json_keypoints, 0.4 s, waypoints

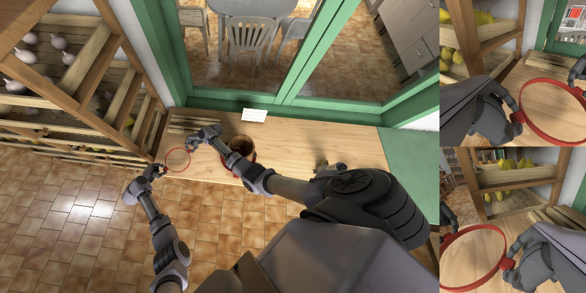R 556 -115 44, -17 57 -81, 98 14 -11, 7, tips 15 31 124, 22 62 125, 5 44 67, -11 40 59, -27 38 54. L 557 72 44, -17 -57 -81, -98 14 11, 7, tips 15 -32 124, 22 -63 125, 5 -44 67, -12 -41 58, -27 -38 53. Base. Head -41 68. Camera 203 -38 876, 28 -25 -93, -66 -75 0
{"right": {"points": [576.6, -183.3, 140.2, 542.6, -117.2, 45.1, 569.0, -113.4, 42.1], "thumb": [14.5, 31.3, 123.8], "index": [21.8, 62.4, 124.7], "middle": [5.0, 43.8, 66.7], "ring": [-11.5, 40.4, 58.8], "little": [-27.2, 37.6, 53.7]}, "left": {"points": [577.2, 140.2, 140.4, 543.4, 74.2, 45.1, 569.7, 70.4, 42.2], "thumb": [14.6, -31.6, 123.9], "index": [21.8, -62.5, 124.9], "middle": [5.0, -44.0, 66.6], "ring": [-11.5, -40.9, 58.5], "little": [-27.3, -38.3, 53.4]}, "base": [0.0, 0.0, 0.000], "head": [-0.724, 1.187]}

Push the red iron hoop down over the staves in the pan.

{"right": {"points": [544.2, -215.0, 208.2, 523.3, -138.8, 117.3, 543.2, -139.0, 114.7], "thumb": [20.0, 69.9, 104.0], "index": [18.8, 25.4, 102.7], "middle": [5.0, 44.8, 63.0], "ring": [-11.6, 42.1, 56.3], "little": [-27.1, 38.6, 51.7]}, "left": {"points": [602.8, 115.2, 208.0, 557.3, 50.5, 117.2, 576.1, 44.0, 114.7], "thumb": [20.3, -69.5, 103.5], "index": [18.8, -24.5, 102.9], "middle": [5.0, -44.1, 63.0], "ring": [-11.5, -41.4, 56.3], "little": [-27.3, -39.5, 50.9]}, "base": [0.0, 0.1, 0.000]}
